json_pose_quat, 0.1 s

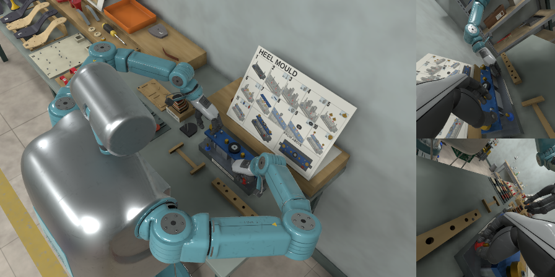R 467 -101 51, 20 1 -98, -22 97 -4, 6, tips 15 33 124, 24 53 125, 7 55 124. L 470 98 153, 0 0 -100, -34 94 0, 28, tips 15 -25 125, 24 -68 126, 6 -68 125. Base. Camera -103 -566 1176, 41 48 -78, 75 -66 -1
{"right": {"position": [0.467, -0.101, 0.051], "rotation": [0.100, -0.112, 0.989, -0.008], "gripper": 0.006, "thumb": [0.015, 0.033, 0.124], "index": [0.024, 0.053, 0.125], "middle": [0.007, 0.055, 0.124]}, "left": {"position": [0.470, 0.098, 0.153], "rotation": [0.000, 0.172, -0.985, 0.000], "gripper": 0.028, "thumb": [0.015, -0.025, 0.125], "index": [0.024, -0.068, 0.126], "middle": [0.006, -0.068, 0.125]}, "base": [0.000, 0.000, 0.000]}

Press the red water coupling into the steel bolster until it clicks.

{"right": {"position": [0.466, -0.103, 0.042], "rotation": [0.096, -0.112, 0.989, -0.010], "gripper": 0.000, "thumb": [0.016, 0.052, 0.117], "index": [0.022, 0.048, 0.122], "middle": [0.006, 0.044, 0.119]}, "left": {"middle": [0.006, -0.069, 0.126]}}
